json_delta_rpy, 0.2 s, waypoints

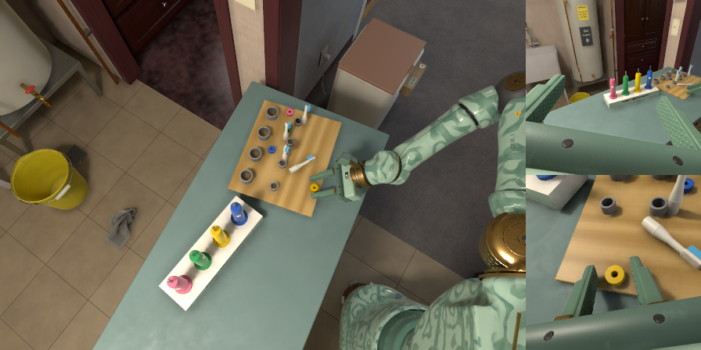R 406 -414 884, 78 10 -61, 13 -99 0, 40. L 427 233 1208, 60 -79 -7, -78 -57 -28, 110. Base. Camera 487 -94 1781, 7 -35 -93, -99 -11 -3

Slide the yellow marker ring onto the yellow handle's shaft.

{"right": {"position": {"x": -0.1, "y": 0.2, "z": 0.3}, "rotation": {"roll": -0.1, "pitch": 0.3, "yaw": 0.0}}, "left": {"position": {"x": 0.0, "y": 0.1, "z": -0.1}}}
